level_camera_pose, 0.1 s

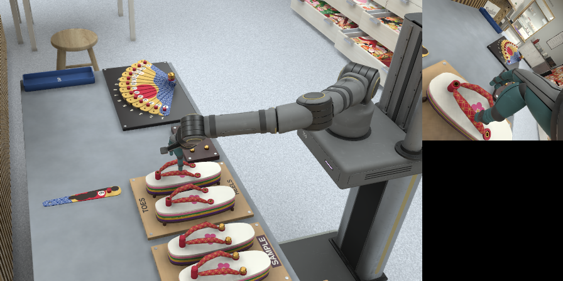R -59 894 1104, 0 100 2, -32 -2 95, 63, tips 13 3 105, 20 77 106, 6 80 105. Base. Camera 984, 3 60 80, 100 -5 0
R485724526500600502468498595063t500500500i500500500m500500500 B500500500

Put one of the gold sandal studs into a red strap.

R489719540500600503479497598043t500512500i500490500m500488500
